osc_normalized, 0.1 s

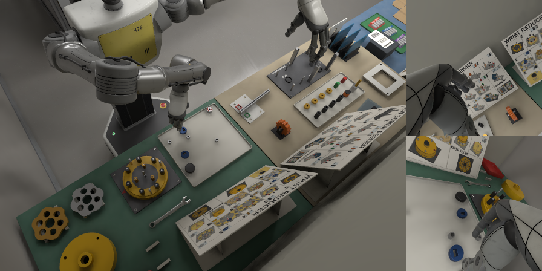R 440 16 73, 0 0 -100, 66 -75 0, 25, tips 14 22 134, 16 80 135, 7 47 80, -11 43 71. L 591 382 404, 0 0 -100, -100 0 0, 104, tips 9 10 133, 25 -112 135, 7 -113 135, -11 -113 131. Base. Camera 915 -278 1025, -35 31 -88, 60 80 4

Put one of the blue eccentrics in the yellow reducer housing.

[0.000, 0.002, -0.012, 0.000, 0.000, 0.000, 0.51, 0.000, 0.000, 0.000, 0.000, 0.000, 0.000, 0.000, 0.000, 0.000, 0.000, 0.000, 0.000, 0.000, 0.000, 0.000, 0.000, 0.000, 0.000, -1.00, 0.000, 0.000, 0.000, 0.000, 0.000, 0.000, 0.000, 0.000, 0.000, 0.000, 0.000, 0.000, 0.000, 0.000, 0.000]
